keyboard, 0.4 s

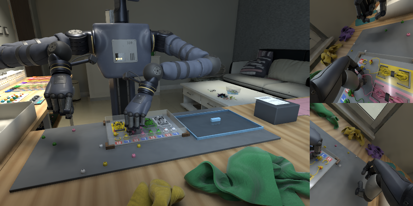R -270 219 551, 0 100 0, 30 0 -96, 11, tips 17 29 106, 17 66 108, 6 43 74, -10 40 66, -21 39 60. L -85 296 608, -10 99 4, 42 0 91, 2, tips 15 -34 124, 16 -58 126, 6 -44 71, -10 -40 63, -21 -39 57. Base. Camera 324, -1 30 95, 100 2 0

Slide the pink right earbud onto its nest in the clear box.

L> r2 x2 middle 0 0 -4 ring 0 -1 -3 little 0 -1 -3
